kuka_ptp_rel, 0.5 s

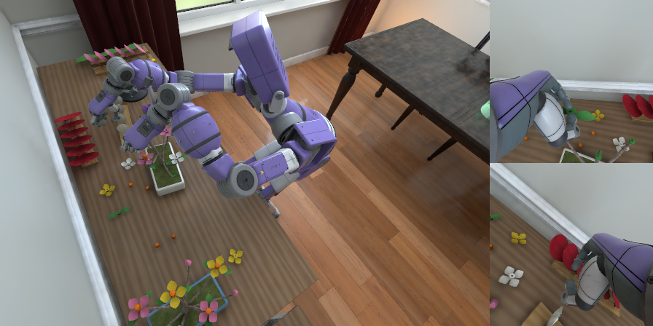R joints 113 32 -35 71 53 -87 5, 712 -234 158, 5 1 -100, 97 26 5, 9, tips 17 30 106, 17 65 108, 6 43 74, -10 40 66. L joints 138 17 -60 85 55 -105 98, 634 7 289, 22 -38 -90, -84 -55 3, 2, tips 17 -34 106, 18 -58 108, 7 -44 71, -10 -41 63. Torso joints 227. Base. Camera 594 555 923, -32 -46 -83, -90 43 11

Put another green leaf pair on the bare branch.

R: PTP_REL {A1 0.51, A2 0.01, A3 0.07, A4 0.08, A5 0.09, A6 -0.41, A7 0.07}
R: GRIP(9.2)
L: PTP_REL {A1 1.95, A2 -2.90, A3 -1.34, A4 3.86, A5 4.48, A6 1.07, A7 2.27}
L: GRIP(1.2)
L: SET_thumb({thumb_x 0.0, thumb_y 0.4, thumb_z 1.3})
SET_torso({t1 -3.2})
